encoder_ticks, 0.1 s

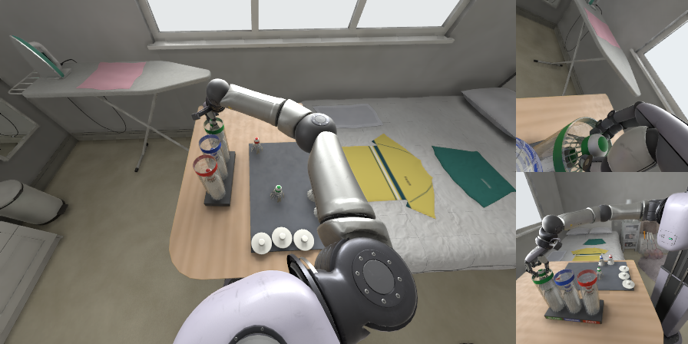R joints 90 25 89 65 70 56 -143, 674 -47 270, 1 3 -100, 98 18 2, 21, tips 13 21 105, 20 54 106, 5 55 105, -9 34 54. Torso joints 836. Base. Head -21 57. Camera 117 -26 735, 50 -19 -84, -36 -93 0
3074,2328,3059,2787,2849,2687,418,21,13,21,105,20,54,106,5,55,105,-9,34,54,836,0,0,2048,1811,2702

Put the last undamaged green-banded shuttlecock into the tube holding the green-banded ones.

3074,2328,3059,2787,2849,2687,418,7,13,23,105,20,53,106,5,54,104,-9,34,54,836,0,0,2048,1812,2701
